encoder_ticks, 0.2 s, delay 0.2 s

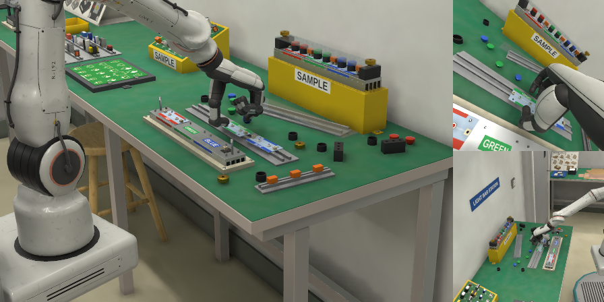R joints -4 1 121 -35 28 34, 608 20 27, 0 0 -100, 97 -24 0, 25, tips 23 35 154, 24 99 156, 9 62 105, -14 57 94, -31 55 85. Torso joints 334. Base. Camera -604 -1176 688, 64 66 -39, 71 -71 -3
1999,2063,3430,1650,2363,2432,25,23,35,154,24,99,156,9,62,105,-14,57,94,-31,55,85,334,0,0,2048

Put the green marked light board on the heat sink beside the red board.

1998,2082,3442,1621,2332,2481,24,23,35,154,24,99,156,9,61,105,-14,57,94,-30,56,84,334,0,0,2048
